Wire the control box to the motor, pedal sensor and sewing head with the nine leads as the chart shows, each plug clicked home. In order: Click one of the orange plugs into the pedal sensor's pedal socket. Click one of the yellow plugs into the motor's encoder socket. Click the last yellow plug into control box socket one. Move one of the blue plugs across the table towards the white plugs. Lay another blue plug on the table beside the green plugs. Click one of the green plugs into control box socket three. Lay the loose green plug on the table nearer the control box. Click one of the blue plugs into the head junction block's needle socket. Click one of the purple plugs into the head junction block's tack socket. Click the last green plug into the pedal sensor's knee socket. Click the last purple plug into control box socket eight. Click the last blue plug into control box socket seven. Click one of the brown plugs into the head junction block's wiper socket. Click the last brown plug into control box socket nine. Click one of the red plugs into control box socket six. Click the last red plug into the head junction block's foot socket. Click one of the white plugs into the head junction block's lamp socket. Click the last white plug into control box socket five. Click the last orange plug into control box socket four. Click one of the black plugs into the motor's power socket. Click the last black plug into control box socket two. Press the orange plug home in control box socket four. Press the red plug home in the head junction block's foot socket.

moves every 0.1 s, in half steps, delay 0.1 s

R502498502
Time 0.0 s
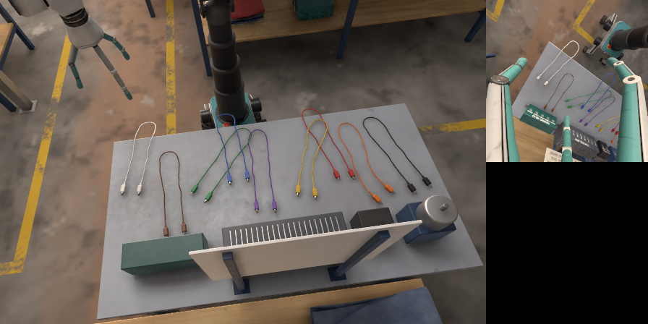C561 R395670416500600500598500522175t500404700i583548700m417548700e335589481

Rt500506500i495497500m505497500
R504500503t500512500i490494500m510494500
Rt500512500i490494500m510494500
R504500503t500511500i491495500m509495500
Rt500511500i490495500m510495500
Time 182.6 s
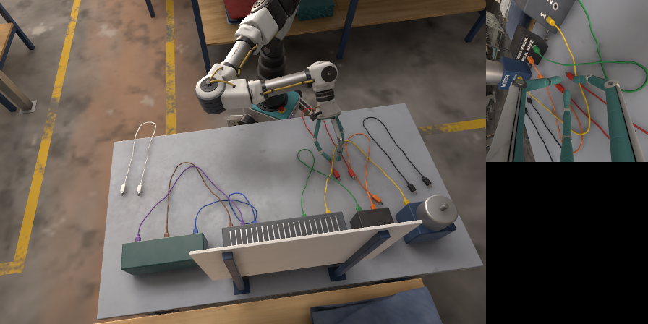C561 R571742385520570432480571568028t500480699i518510699m482510699e469690417

R510498469500498500500
R515500454
R516502451
R516512456500498500500
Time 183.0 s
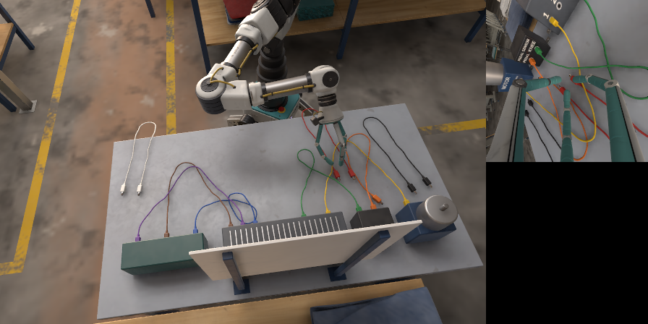C561 R573743379520571432480571568028t500480699i518510699m482510699e469690417

R512526465
R507540480
R502548492
R500548500
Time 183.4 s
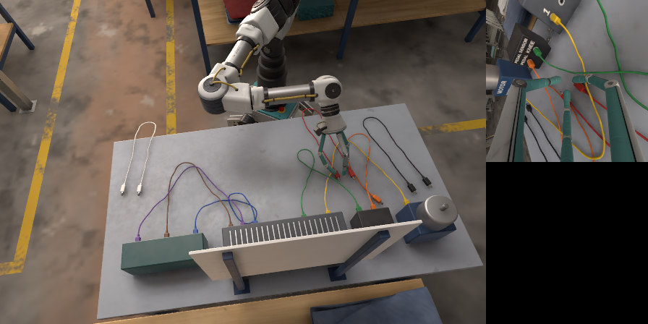C561 R575748373521571433479570568028t500480699i518510699m482510699e471689416

R499544505t500503500i498499500m502499500
R494530513t500505500i496498500m504498500
R489516520i496498500m504498500
R491504519t500505500i496498500m504498500
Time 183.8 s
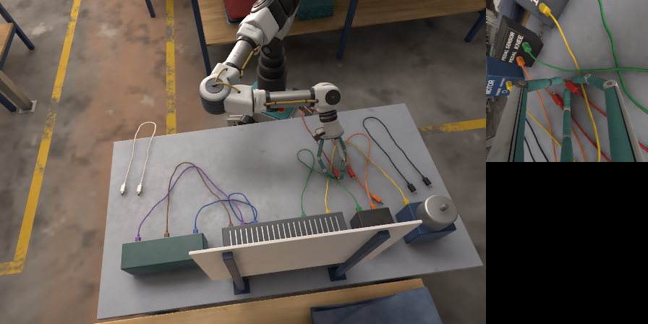C561 R574755373521571432479571567021t500484699i515508699m485508699e471689415

Rt500505500i496498500m504498500
Rt500505500i496499500m504499500
Rt500501500i500501500m500501500
Rt500508498i490496497m510496497
Rt500515494i481491492m519490492
Rt500520491i474487488m526486488
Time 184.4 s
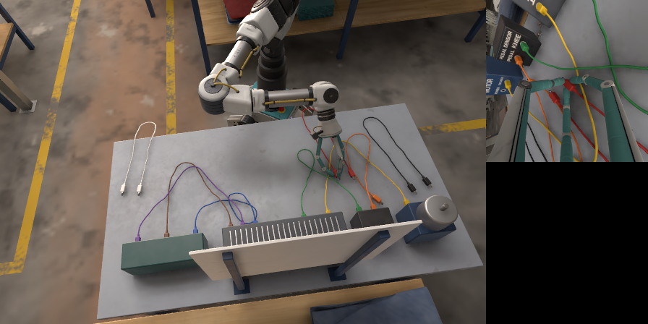C561 R573756375521571432479571568014t500488700i513506700m488506699e470689416

Rt500519492
R499496503
R499480503
R499460503
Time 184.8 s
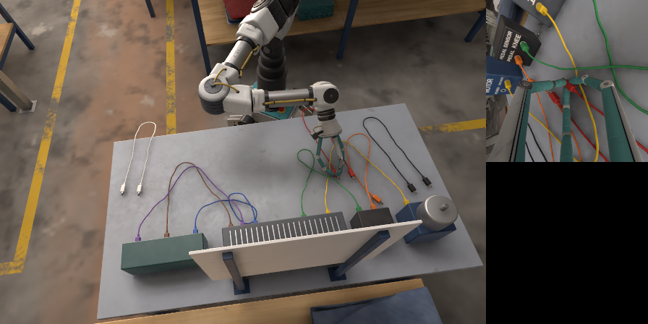C561 R573756375521571432479571567009t500492698i511505699m489505699e470689416

R499442503
R499432503e490498503
R497426502
R490420499
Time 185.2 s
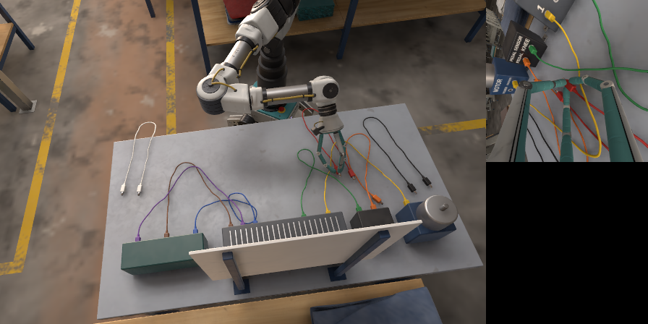C561 R573748375521571433479571568009t500492698i511505699m489505699e469690417

R463420485498502501500
R432428468497504499500
R404446455495506499500
R388466448492508498500e419576575
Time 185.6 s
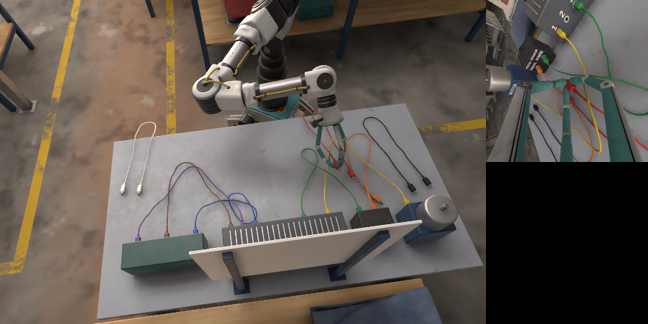C561 R568735373520571432479571567009t500492698i511505699m489505699e465694420

R381478444490510499500
R380486443490510499500
R380488443490510499500
R380492443490510499500e447552580
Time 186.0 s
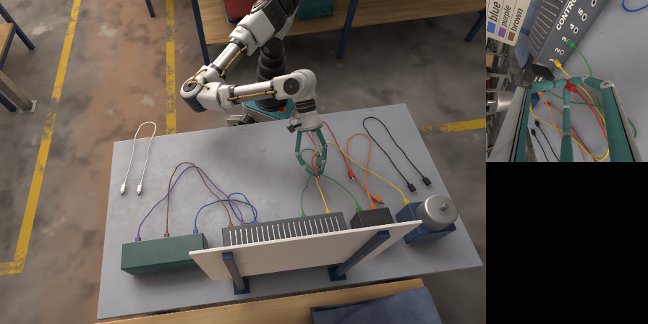C561 R548730362518567428484574565009t500492698i511505699m489505699e452706433

R379494444490510499500e453544578
R379498444490510499500e459538575
R382506442492510498500e466536569
R389520438492510498500e473530560
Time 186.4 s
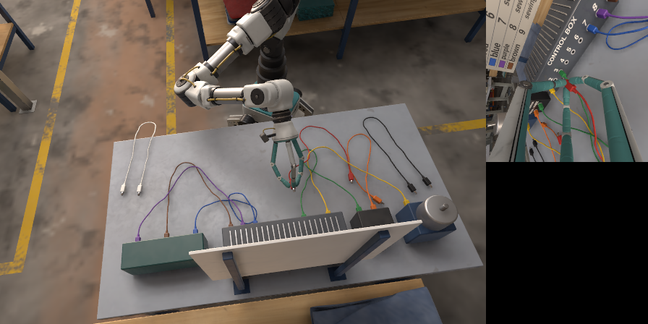C561 R527729352514563424488577562009t500492698i511505699m489505699e443715447

R410544434492510498500e482526545
R432566436493508500500
R462572448
R484562461496502500500
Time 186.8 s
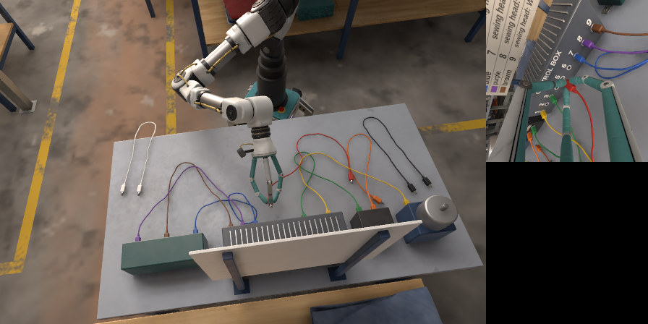C561 R511736340511560421492580560009t500492698i511505699m489505699e439719455

R495538480
hold
hold
hold
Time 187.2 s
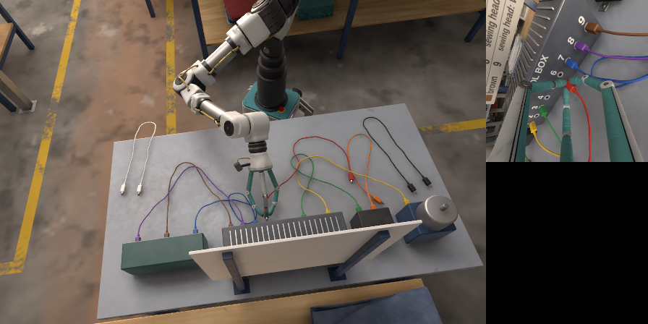C561 R508745334510559420492581558009t500492698i511505699m489505699e440722456

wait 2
R502496496502502499500
R505496488503506501500
R507498480504508500500
R506498478
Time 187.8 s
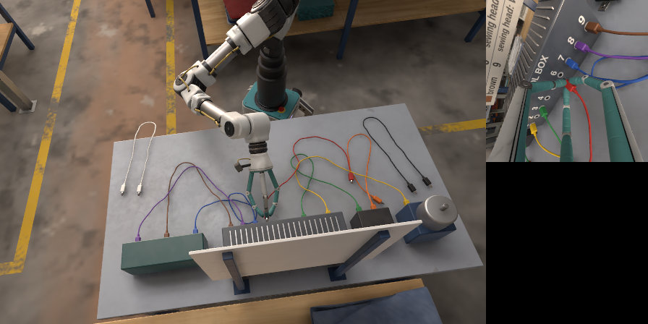C561 R508745334509559420493580559009t500492698i511505699m489505699e441722455

R503498482503504501500
R503496485
R504496486
R502496487
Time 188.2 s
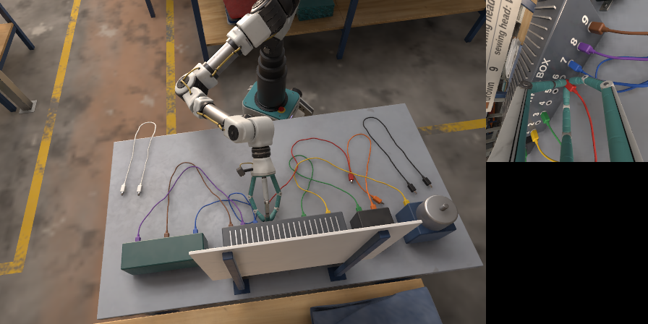C561 R509745330506561421495579561009t500492698i511505699m489505699e443720450

hold
Rt500513495i475486489m526488488
hold
hold
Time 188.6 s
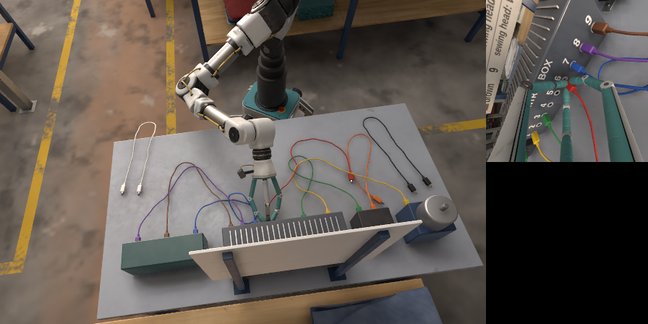C561 R509745328506561421495579561007t500495697i511506699m489505699e444720449

R500496488t500519492i467481483m534483482
R501496481t500521491i464480481m536482481
R498496478m537481480
R494498482t500518492i463481480m537480480
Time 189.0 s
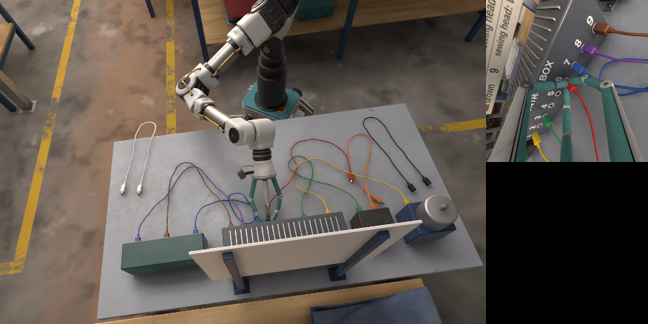C561 R510745327506561421495579561005t500497696i511504699m490506699e444719448

R495498484
R499498487t500516493i462483480m536479480
R502500487t500515494m535479481
R503502489
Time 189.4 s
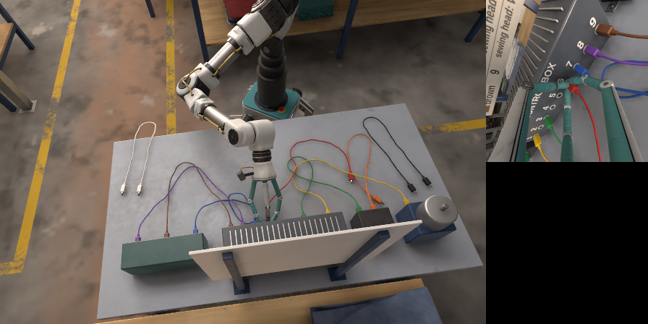C561 R510744326507561421495579561004t500499695i511504698m490507699e445719447

hold
R498504489t500513495i461484480m537479480
hold
Ri461485481
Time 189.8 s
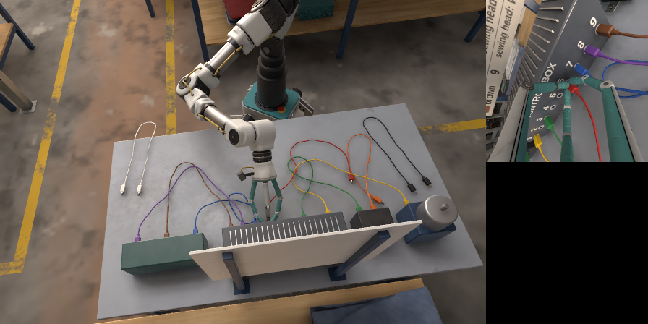C561 R510744326506561421495579561004t500499695i511505698m490507699e445719447

hold
R498502489
Ri460486480m539481479
Rt500512496i462488482m536483482
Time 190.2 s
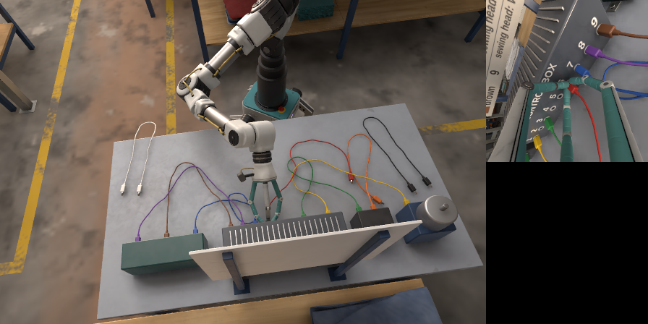C561 R510744325506561421495579561004t500499695i511505699m490506699e445719447

R499500503t500510497i465489484m533484484e497492499
R499500510t500507498i474491489m525488489e494496506
R500500512t500503499i491497497m509496497
R500498512t500501499i500501500m500501500
R500498512t500500499i501502500m499502500
